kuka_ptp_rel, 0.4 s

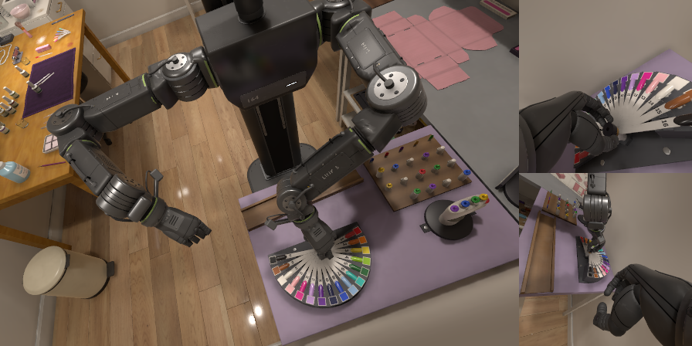R joints 87 90 -84 121 104 -57 -22, 419 -313 211, 0 0 -100, 65 76 0, 6, tips 15 26 91, 15 53 92, 5 37 62, -8 34 56, -18 33 50. L joints 94 0 -118 87 59 -76 118, 528 -51 70, 0 0 -100, -94 -34 0, 20, tips 13 -22 104, 20 -54 105, 6 -56 105, -8 -34 56, -18 -33 50. Torso joints 694. Base. Camera 684 -107 809, -51 -2 -86, 30 93 -20

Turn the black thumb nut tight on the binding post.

R: PTP_REL {A1 0.45, A2 0.00, A3 0.46, A4 -0.14, A5 0.47, A6 -0.77, A7 0.06}
L: PTP_REL {A1 2.26, A2 -0.87, A3 -1.81, A4 0.28, A5 2.28, A6 1.47, A7 0.80}
L: GRIP(2.5)
L: SET_thumb({thumb_x 0.1, thumb_y -1.5, thumb_z 0.0})
L: SET_index({index_x 0.1, index_y 2.9, index_z -0.8})
L: SET_middle({middle_x 0.0, middle_y 4.3, middle_z 0.1})
SET_torso({t1 -4.9})
